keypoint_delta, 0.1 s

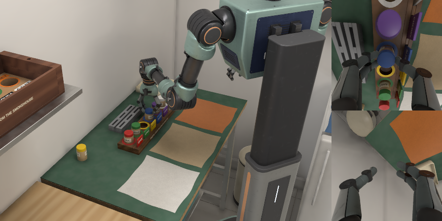R 381 942 1822, -17 94 28, -86 0 -51, 44, tips 0 -31 146, 12 30 146, -12 30 147. L -61 1026 1611, 0 100 0, 91 0 -42, 32, tips 0 25 145, 12 -24 146, -12 -23 147. Base. Camera 1106, 1 54 84, 100 -2 0

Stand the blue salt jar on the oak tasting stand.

R500500500504500502496500498t500501500i500500500m500501500 L501502500486500506513500493t500484494i500513496m500513496 B500500500
